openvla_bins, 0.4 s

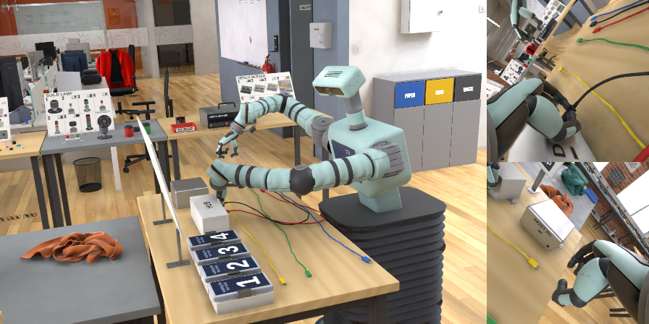R -65 -15 2091, 6 96 28, -96 13 -25, 14, tips 14 21 90, 14 58 91, 5 37 63. L -80 156 1849, -2 92 39, 11 39 -91, 1, tips 16 -29 90, 15 -48 92, 6 -38 52. Base. Camera 696, -5 -96 -28

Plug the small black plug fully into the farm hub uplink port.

128 128 128 128 128 128 46 128 128 128 128 128 128 128 128 128 125 129 126 129 135 130 0 127 128 128 128 128 126 128 128 128 128 128 128
